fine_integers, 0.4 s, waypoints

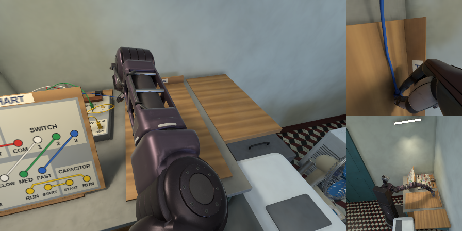R 315 -734 22, -59 -33 -74, 48 -88 0, 1, tips 12 30 104, 14 49 106, 6 37 56, -8 33 51, -18 33 45. Base. Head -80 42. Camera 65 -86 483, 13 -73 -67, -98 -17 0
31497,-73355,2206,26850,6906,-10322,65,1244,2972,10431,1395,4881,10571,576,3713,5577,-836,3324,5051,-1754,3316,4526,0,0,0,-13961,7337

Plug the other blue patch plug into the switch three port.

31630,-73337,5350,27511,7132,-9243,0,1451,4438,9934,1593,3354,9956,577,3715,5338,-837,3374,4855,-1737,3313,4406,3,-6,2,-13955,7337
